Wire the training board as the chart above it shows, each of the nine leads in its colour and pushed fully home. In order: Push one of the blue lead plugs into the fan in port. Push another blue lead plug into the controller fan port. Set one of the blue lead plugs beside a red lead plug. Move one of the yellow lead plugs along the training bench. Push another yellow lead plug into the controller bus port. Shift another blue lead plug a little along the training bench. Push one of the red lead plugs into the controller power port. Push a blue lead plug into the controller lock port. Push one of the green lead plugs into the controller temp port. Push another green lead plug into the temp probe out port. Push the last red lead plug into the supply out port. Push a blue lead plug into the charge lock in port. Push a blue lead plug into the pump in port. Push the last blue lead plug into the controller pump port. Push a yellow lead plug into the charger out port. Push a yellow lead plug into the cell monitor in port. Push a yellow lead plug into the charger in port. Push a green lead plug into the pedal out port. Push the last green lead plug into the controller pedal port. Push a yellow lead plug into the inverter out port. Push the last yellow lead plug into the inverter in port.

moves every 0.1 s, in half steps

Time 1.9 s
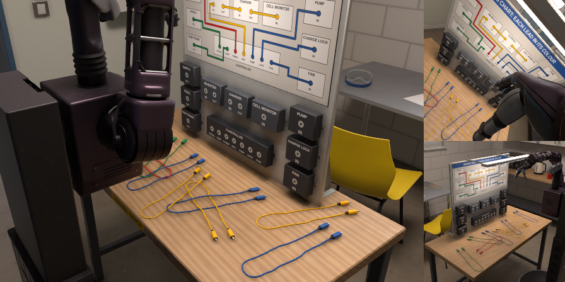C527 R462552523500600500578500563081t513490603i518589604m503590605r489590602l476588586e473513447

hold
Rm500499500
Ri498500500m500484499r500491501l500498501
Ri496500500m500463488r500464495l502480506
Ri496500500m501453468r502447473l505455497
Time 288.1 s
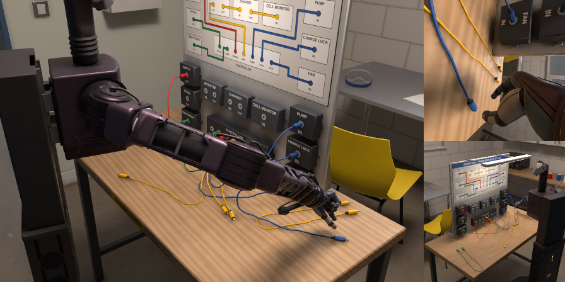C527 R584677478559577476529508595015t513520604i513559605m505536562r491534556l482533550e513603427

R498498501
hold
hold
R508514498504496499500
R515530493508492498500
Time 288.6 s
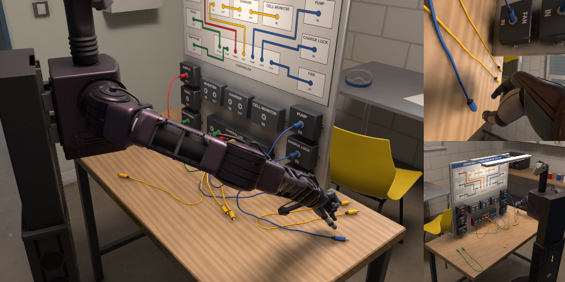C527 R585678478560577477528507596015t513520604i513559605m505536562r491534556l482533550e513604427

R520544490510490497500
R522548489509490495500
R517544493507492496500
R509534495
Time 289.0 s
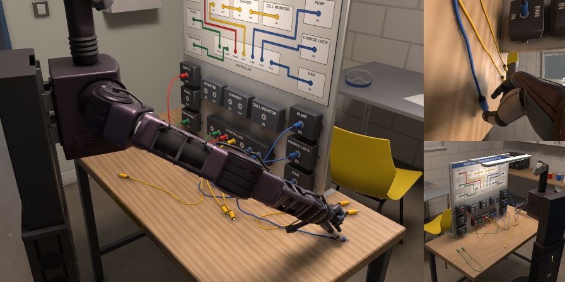C527 R589687476563577485522501598015t513520604i513559605m505536562r491534556l482533550e513612432

R504518499
hold
hold
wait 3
R497498499
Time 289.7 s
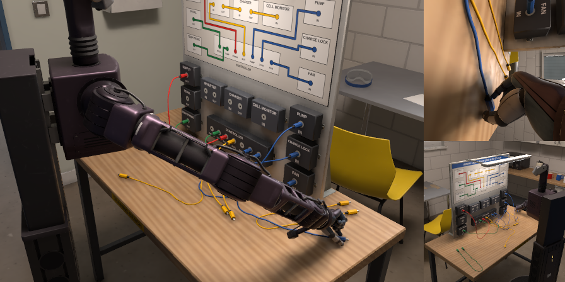C527 R590690476563576486521500598015t513520604i513559605m505536562r491534556l482533550e512614434

hold
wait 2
Rt500505500i500495500
hold
Rt500505500i500495500
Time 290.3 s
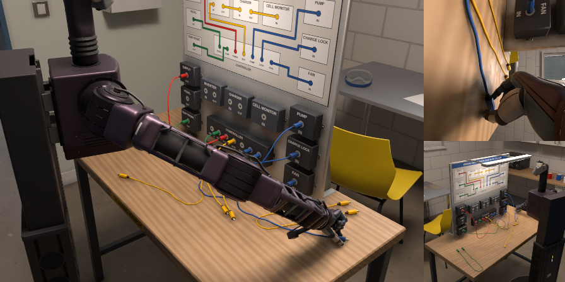C527 R590690475563576486521500598010t513523605i513556605m505536562r491534556l482533550e512614434

Rt500504500i500495500
Rt500504500i500495500
Rt500504500i500495500
Rt500505500
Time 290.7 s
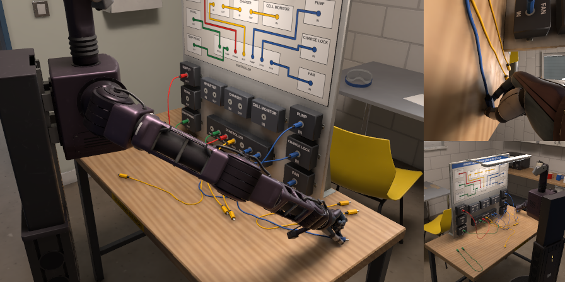C527 R590690475563576486521500598004t513527605i513551606m505536562r491534556l482533550e512614434

Rt501508497i502491497r500500499
Rt502516494i503483493m500500497r500500497l500500498
Rt502519492i504480491
Rt502516494i503485494
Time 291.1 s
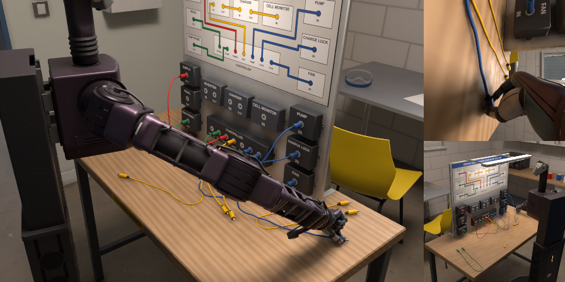C527 R590690475563576486521500598002t513528604i513549605m506537560r491534554l482533548e512614434

Rt501510497i502491497m500500497r500500498l501500498
R496496501r500500498
R496496501i501489496m500500497r500500498l501500498
R496490499m500500497r500500498l500500498
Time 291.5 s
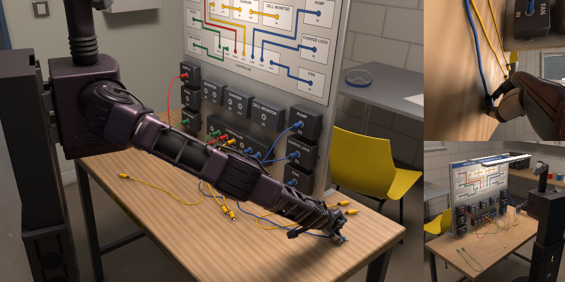C527 R590690475563576486521500598003t513528604i514550605m506537557r492534552l483533546e512614433

R493484498i501490496r500500498
R488474495m500500498r500500498l500500498
R485464492
R487466492m500501498r500501498l500501499
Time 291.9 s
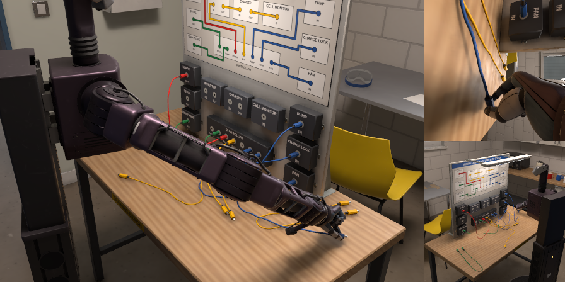C527 R588685474563576486522500598003t513528604i513550605m506537554r492534549l482533544e512611429

R492480494
hold
hold
R497498503
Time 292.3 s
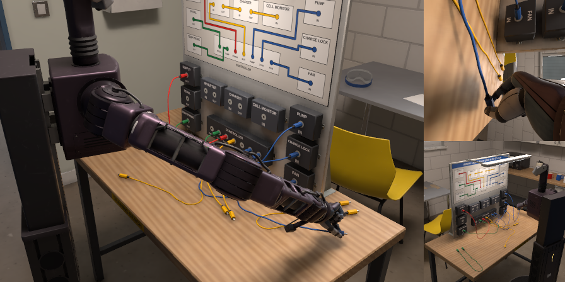C527 R587683473563576486522500598003t513528604i513550605m506538553r492535548l482534543e512609427

hold
hold
R484480490
R469460480
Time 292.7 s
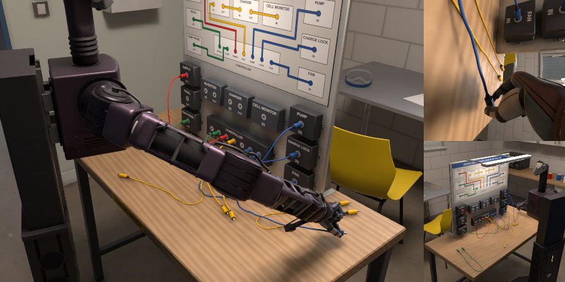C527 R587683474563576486521500598003t513528604i513550605m506538553r492535548l482534543e511608425

R450436474498500501500
R441422479494500502500t502512496i502488496r500501499l500501499
R437412486492500502500t502515495i502486495
R437410492490500503500t503517493i503484493
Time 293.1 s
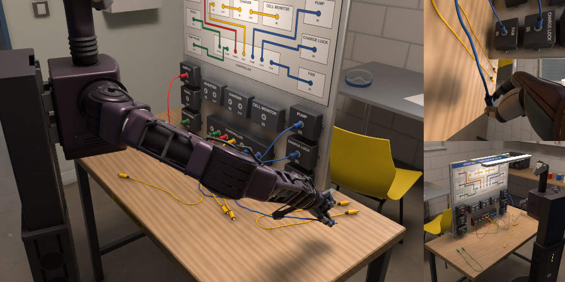C527 R576668469563576484521503598003t513528604i513550605m506538553r492535547l482535543e506597412

R436410497489500504500t503519492i504482492r500501499e474430456
R437408499489500504500t503521491i504479490
R437408501489500504500t503521491i499478489
R437408501489500504500t507520492i496478489
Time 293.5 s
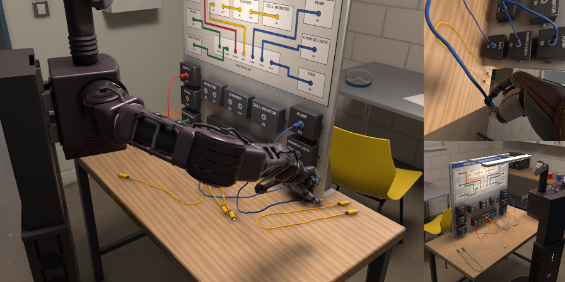C527 R564650468562576479521510597000t509531603i517549605m506538553r492536547l482535542e501585404

R439408500489500504500t510520492i501478490
R441410499489500504500
R446418500489500504500
R454432502490500503500t502522490i504479490
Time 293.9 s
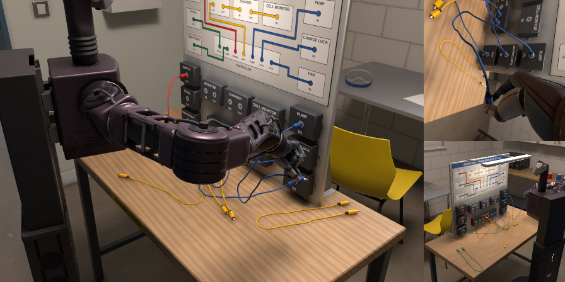C527 R553632467561575473521517596002t517529604i513549605m506538553r492536547l482535542e494581398

R473460500
R488482502t499522491
Rt498518493i503482492
Rt497511496i502488495
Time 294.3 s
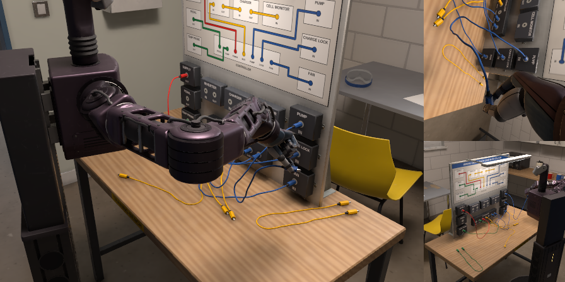C527 R549627467560575472521520596002t517529604i515550605m506538553r492536547l482535542e493580397

Rt497509497i500490496
Ri499489496
Rt501509497
R501500502
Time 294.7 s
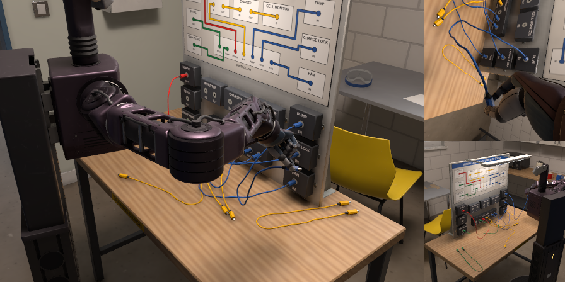C527 R549627467560575471521520596003t514528604i513550605m506538553r492536547l482535542e493579397

hold
R499500503
hold
hold
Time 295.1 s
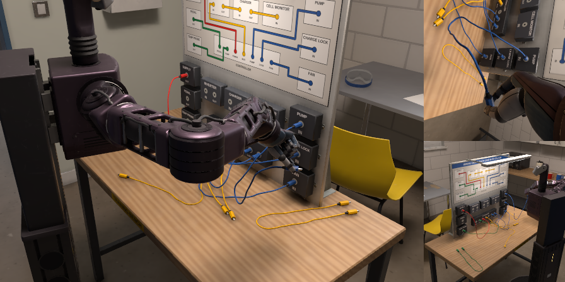C527 R549627467560575471521520596003t514528604i513550605m506538553r492536547l482535542e493579397

R499500503
B500501500
B497506500
B492516500
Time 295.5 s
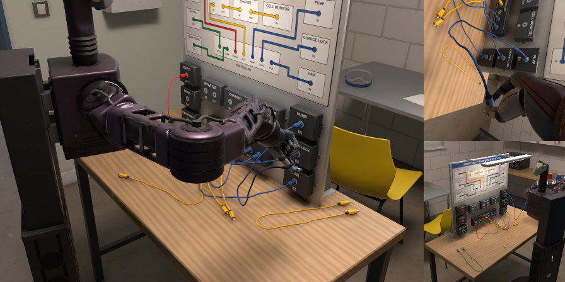C527 R549628467560575472521520596003t514528604i513550605m506538553r492536547l482535542e493579398

B486528500
B481539500
Rt500510497 B477548500
B474554500
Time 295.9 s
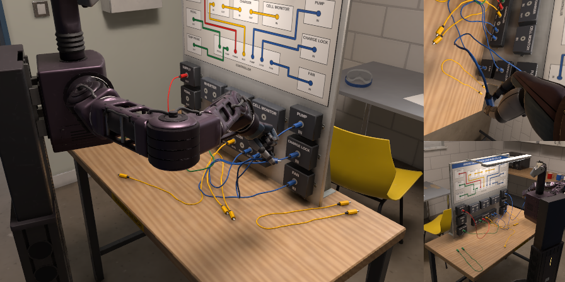C527 R536627479560575472521520596003t514528604i513550605m506538553r492536547l482535542e480579410

B472557499
B472557499
B473556500
B475551500
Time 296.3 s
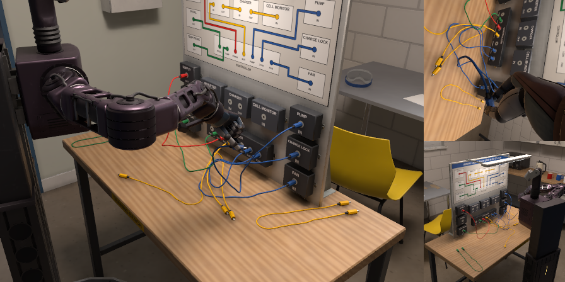C527 R518627495560575471521520596003t514528604i513550605m506538553r492536547l482535542e459579428

B479543500
B484533500
B489523500
B494512500
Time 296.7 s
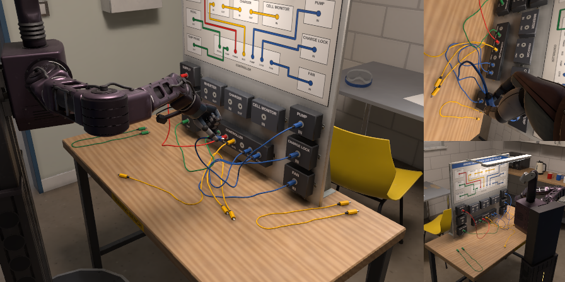C527 R503627508560575471521520596003t514528604i513550605m506538553r492536547l482535542e447580439

hold
hold
hold
Rt499509497
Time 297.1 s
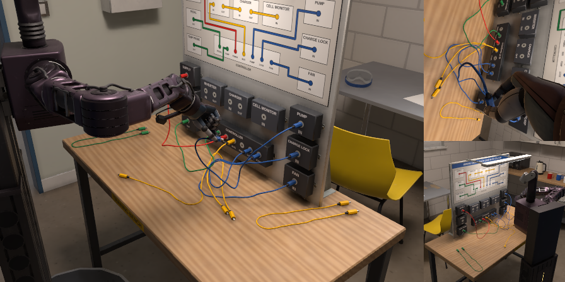C527 R503628508560575472521520596003t514528604i513550605m506538553r492536547l482535542e446580439

hold
hold
hold
hold
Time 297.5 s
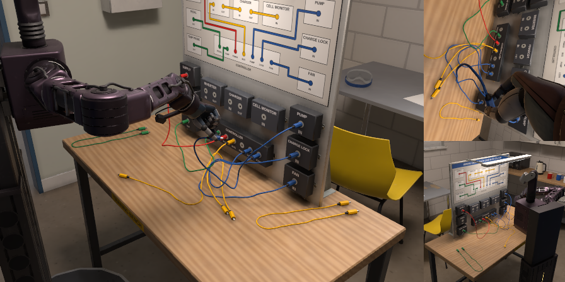C527 R502627509560575471521520596003t512528604i513550605m506538553r492536547l482535542e446579439

R496500514498486501500
R494498527496470501500
R492498542496456499500
R492498549496448499500t502511497i502488496
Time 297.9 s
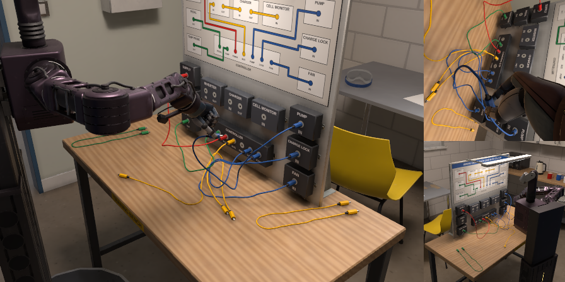C527 R501627514564575481504522597003t512528604i513550605m506538553r492536547l482535542e447579440

R493500550494442500500t502513496i502486495
R493500552494440500500t503516495i503484494
R493500552493440498500t503518493i504482492
R494504556495442497500t503520492i504480491
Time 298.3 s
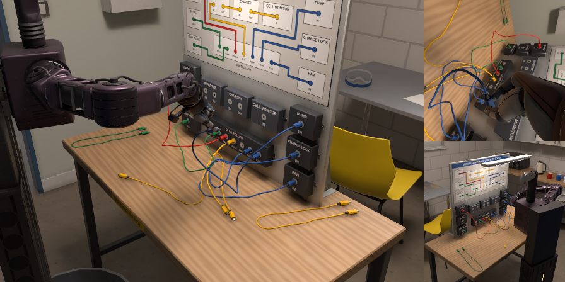C527 R500627524567574503467526591002t512529604i514549605m506538553r492536547l482535542e451577445

R501524565500448500500t503522491i503478489e540496546
R510546572505458503500e547506557
R517566574510476505500
R523578573513488508500
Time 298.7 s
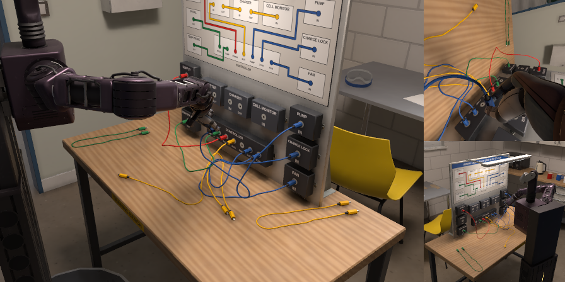C527 R501633536563574522443525578002t512528604i514549605m506538553r492536547l482535542e460578455

R523582568514496510500
R525584566516500510500
R523584566516500510500
R525582566516500510500t506522491i503479490
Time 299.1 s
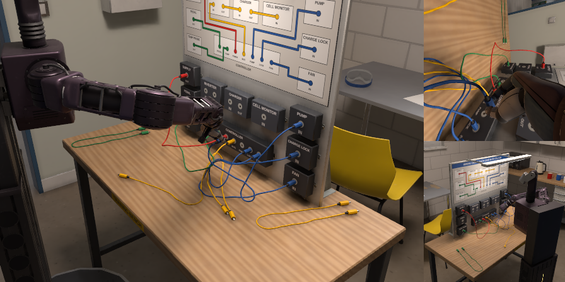C527 R507652552556576532439511579002t511528604i514549605m506538553r492536547l482535542e467591468

R528578564514500510500
R532572563513502508500e508582573
R536552556510502505500e506560572
R535530544
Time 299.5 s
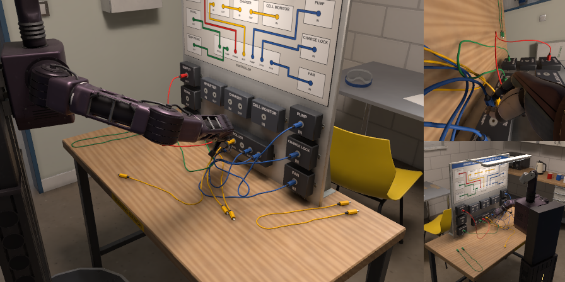C527 R514666564551577539439500579003t513528604i513548605m506538553r492536547l482535542e469606482

R522512524
hold
Rt503516494i503486495
Rt502510497i501492498
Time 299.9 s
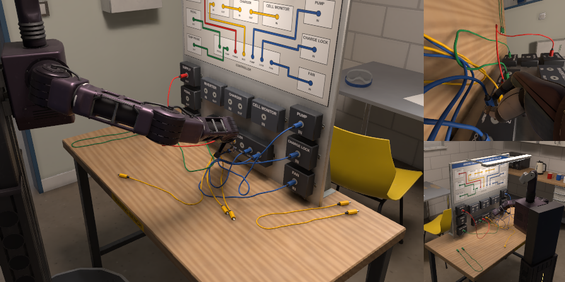C527 R517668567551577539439500579003t513528604i514549605m506538553r492536547l482535542e470609487

Ri501491497
hold
hold
hold
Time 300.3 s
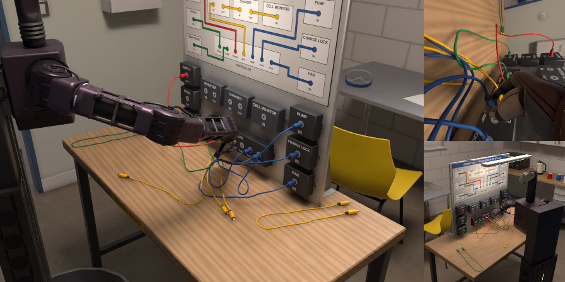C527 R517668567551577539439500580003t514528604i514549605m506538553r492536547l482535542e470609487

R498498501
R506496506
R522494518497502503500
R529494527497502505500
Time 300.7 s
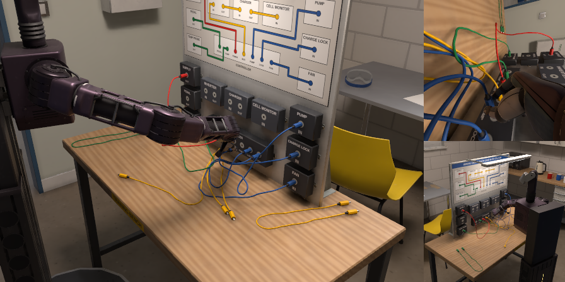C527 R519667568551577538440500580003t514528604i514549605m506538553r492536547l482535542e470609489

R522496523
R510498513
R506498506
R504498505
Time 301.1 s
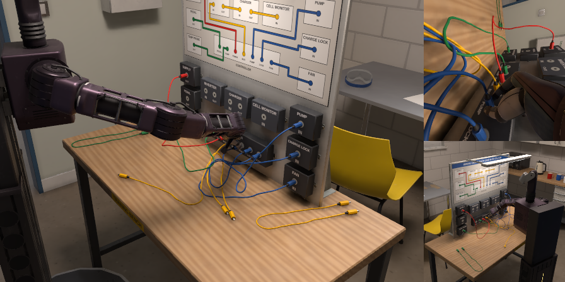C527 R522667572550578538440499580003t514528604i514549605m506538553r492536547l482535542e470610496

R504498505
R506498505t502511496i501489496
R508498506t502514496i502487495
R508498504t501516494i502484493
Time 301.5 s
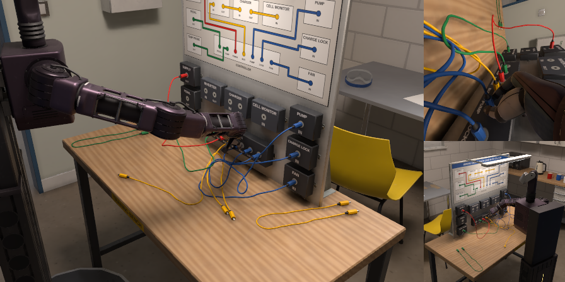C527 R523667572550578538440499580003t515528604i514550605m506538553r492536547l482535542e470610498

Rt501518493i503482492
R505498503t501520492i504480491
Rt501522491i504478490
hold
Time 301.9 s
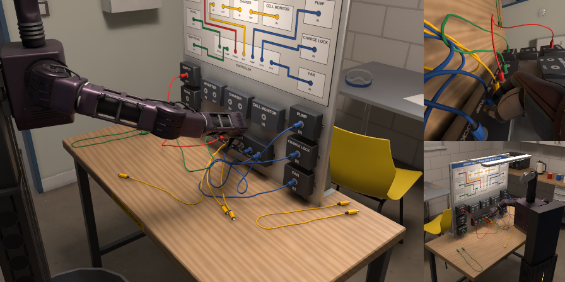C527 R523667572549578538440499580002t515529604i513549605m506538553r492536547l482535542e470610498

hold
hold
R508498504t501523489i505476488
R511500507t501525489i505475487
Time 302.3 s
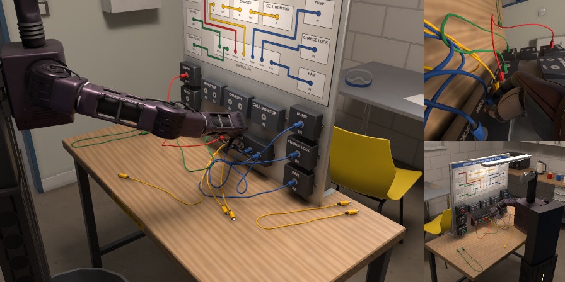C527 R523667572549578538440499580002t515529604i513549605m506538553r492536547l482535542e470610499

R515498508i505474487
R517498507
R517498507499502498500
Rt499524489
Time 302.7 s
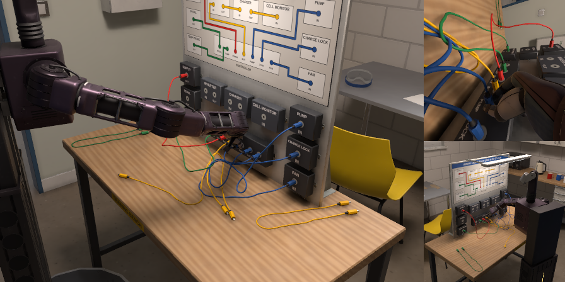C527 R524666573549579538440499580002t517530604i514550605m506538553r492536547l482535542e470610501

hold
Rt497524489i505474486
hold
R509500503t498512496i502486495
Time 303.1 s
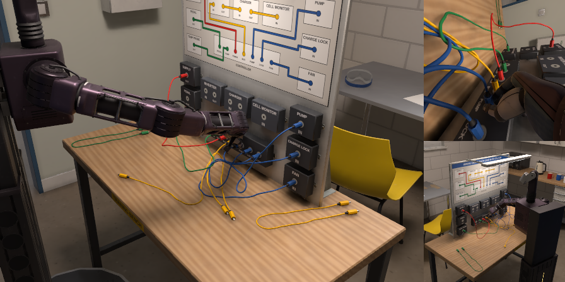C527 R524666573549579538440500580001t517530604i513550605m506538553r492536547l482535542e470610501

R503498503t501500500i501500500
R499502503t500498500i500502500
R499508503t500496500i500503500
R485510492t498494500i499505500m500499502r500500501l500500501
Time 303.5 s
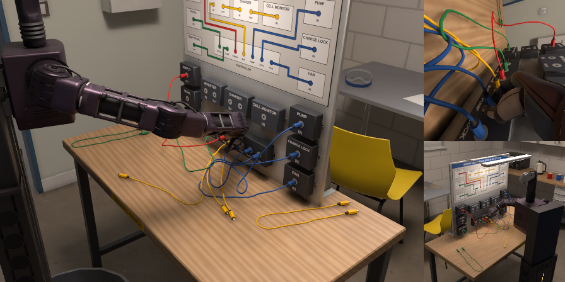C527 R524668573550578537440500580007t518526604i514553605m506538553r492536547l482535542e470610500

R463506476t496494500m500499506r500498505l500498504
R457500469t496497500m500499507r500499504l500499503e501488435
R471498480r500498504l501499505
Rm500500504r500499504
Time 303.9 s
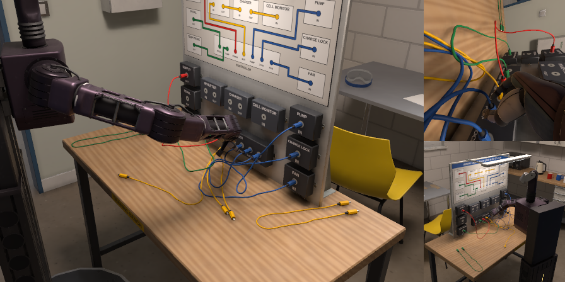C527 R519668568550578537441500580012t514522604i513557606m506536560r492534552l482533547e470609490

Rr500499504l500499503
Rt499500501r500500502
Rr500500501l500500501
Rt499500500
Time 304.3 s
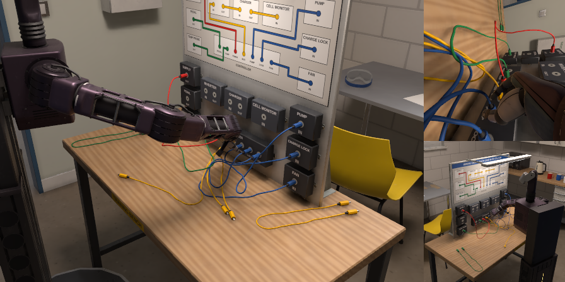C527 R519668569550578537440500580012t513522605i513557606m506536562r492533555l482533549e470609490

Rt500506500i500494500r500500501
hold
Rt500506500i500494500
Rt500506500i501494500
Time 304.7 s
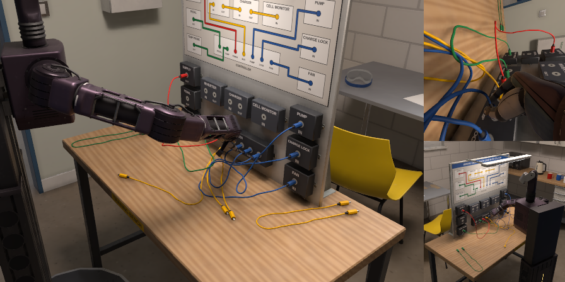C527 R519668569550578537440500580003t513528605i513551606m506536562r492533556l482533550e470609490

Rt500504500i501494500
Rt500500499i501495500
Rt500507498i501494498r500500499
Rt500512496i501490496m500500498r500500498l500500498
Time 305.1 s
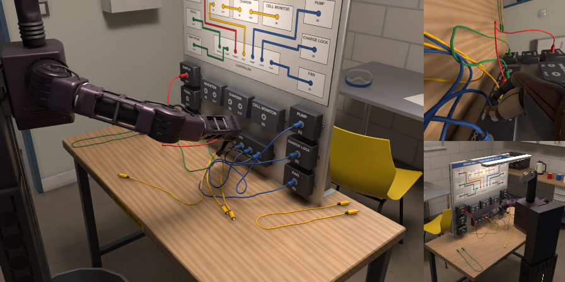C527 R518668569550578537440500580000t513529605i514546606m506536562r492533555l482533550e470609490

Rt501516495i502488495m500500497r500500497
Rt501516494i502486494l501500498
Rt501517493i502485493m500500497r500500498l501501498
Rt501514495i502487494r500500498
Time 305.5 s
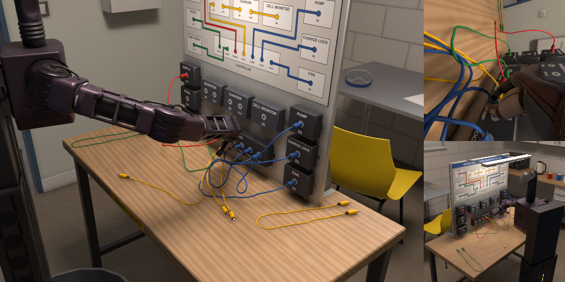C527 R519668569550578537440500580000t514536603i518541604m506536558r492533552l483534547e470609490

R501498504t501511496i500489495m500500497r500500498l500500498
R502496506t501509497r500500498l500500498
R507494508t502511495i500490495m500500497r500500498
R509494510t501501500i499500500m499500506r499500505l500499504
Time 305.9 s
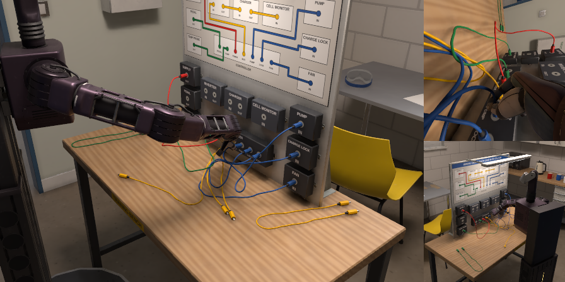C527 R519668569550578537440500580000t512535603i515542604m506536555r492533550l482534545e470609491

R512496511t501507498i500494498m500500505r499501503l500499503
R515496514t502514494i502488494m500501501r500502500l500500501
R519496513i502488494m500500497r500500498l500500498
R517496514r500500498
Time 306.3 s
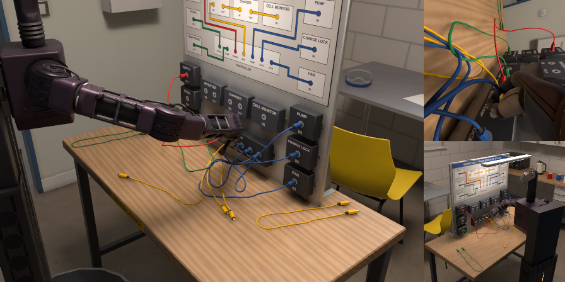C527 R521668570550578537440500580000t513535603i516542604m505537557r492534551l482533547e470609493

R509496510m500500497r500500498l501501498
Rr500500498l501501498
R501492502m500500498r500500498
Rm500501498r500501498l500500498
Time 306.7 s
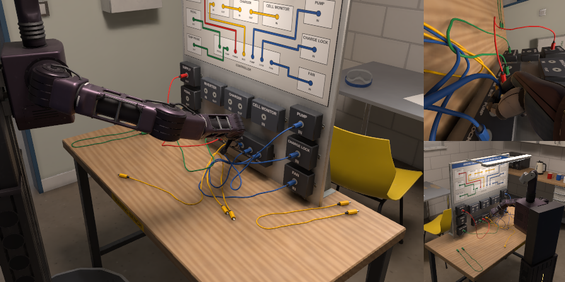C527 R522668571550578537440500580000t513535603i516542604m505537555r492534549l482534544e470610495

hold
Rl500501499
Rt501513495r500501499
R501496502t500507498i500494498
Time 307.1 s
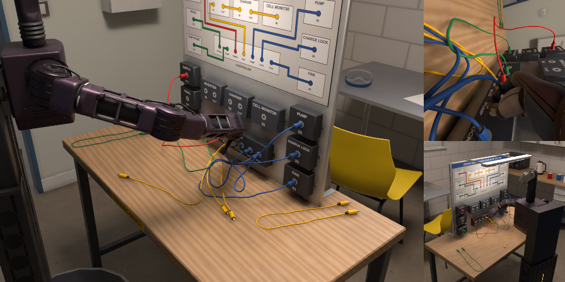C527 R522668571550578537440500580000t513535603i516542604m505538553r492535548l482535543e470610495

R499498503t500499500i500501500r500499500l500499500
Rt500498500i500502500r500499501
R497500505t500496500i500504500
R489500499t500491500i499510500m500499503r500500502l500500501
